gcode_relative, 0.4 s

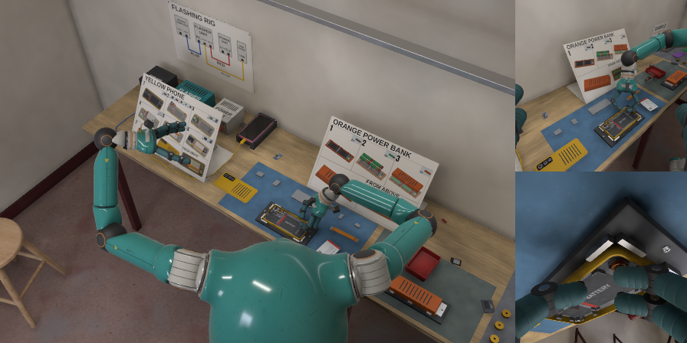R 426 -75 28, -7 51 -86, -99 -14 0, 19, tips 0 -19 129, 12 17 131, -12 18 130. L 440 309 420, 24 -93 -30, -97 -24 -4, 126, tips 0 75 145, 12 -74 147, -12 -74 147. Base. Camera -710 -16 1609, 66 5 -75, 5 -100 -3

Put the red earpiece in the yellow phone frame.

T1 G91 G1 X-3.5 Y-66.7 Z40.3 A-5.0 B-4.5 C-4.3 S20.2
T1 M100 (index) 0.0 -3.0 -4.3
